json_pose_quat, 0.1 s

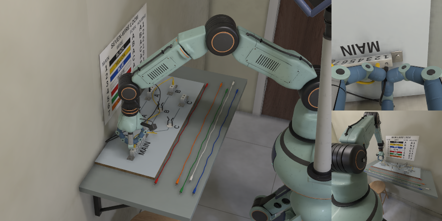R 550 208 60, -1 0 -100, 62 79 -1, 2, tips 0 -10 132, 7 4 131, -8 6 133. Base. Camera -9 1444 1254, 26 -75 -61, -94 -34 2
{"arm": {"position": [0.550, 0.208, 0.060], "rotation": [0.003, -0.326, -0.945, 0.003], "gripper": 0.002, "thumb": [0.000, -0.010, 0.132], "index": [0.007, 0.004, 0.131], "middle": [-0.008, 0.006, 0.133]}, "base": [0.000, 0.000, 0.000]}

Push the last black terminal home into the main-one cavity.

{"arm": {"position": [0.549, 0.211, 0.056], "rotation": [0.004, -0.326, -0.945, 0.003], "gripper": 0.000, "thumb": [0.000, -0.006, 0.129], "index": [0.003, 0.002, 0.128], "middle": [-0.002, 0.001, 0.128]}}
